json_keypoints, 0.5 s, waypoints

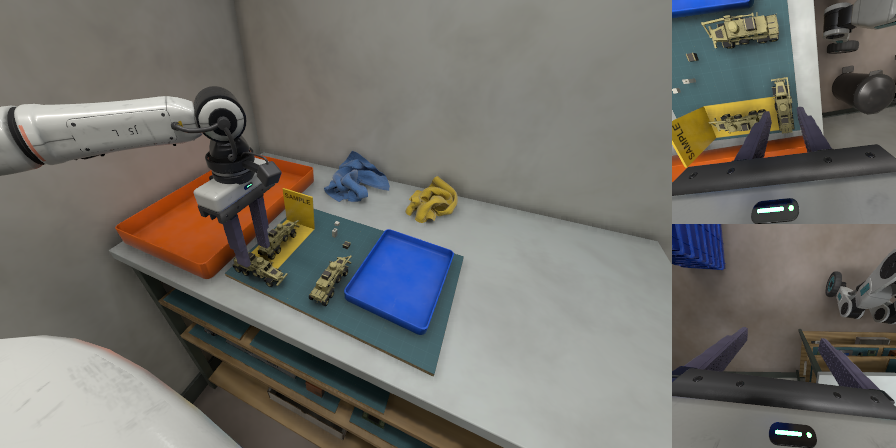R 171 -603 244, 0 0 -100, 0 100 0, 128. L 389 399 81, 0 0 -100, -100 -10 0, 47. Base. Head 33 39. Camera 142 47 466, 65 43 -63, 55 -84 0
{"right": {"points": [170.6, -602.8, 363.8, 170.6, -676.9, 243.9, 170.5, -528.9, 243.8]}, "left": {"points": [389.0, 398.5, 201.1, 355.8, 395.8, 81.0, 422.6, 402.4, 81.2]}, "base": [0.0, 0.0, 0.000], "head": [0.577, 0.675]}

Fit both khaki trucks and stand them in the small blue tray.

{"right": {"points": [170.6, -602.9, 363.8, 170.7, -676.9, 243.8, 170.6, -528.9, 243.7]}, "left": {"points": [388.6, 399.1, 156.4, 356.0, 396.1, 36.2, 422.8, 402.1, 36.6]}, "base": [0.1, 0.1, 0.000]}
